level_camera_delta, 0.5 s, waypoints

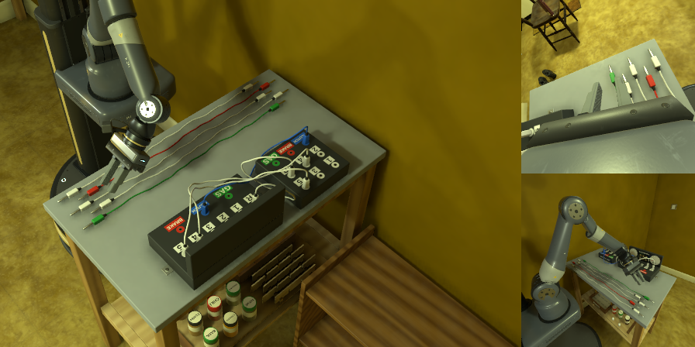R -354 1237 1033, -51 69 -50, -64 8 76, 27. Base. Camera 2144, 2 75 66, 100 -2 0

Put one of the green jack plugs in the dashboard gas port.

R489543500498492515500 B500500500
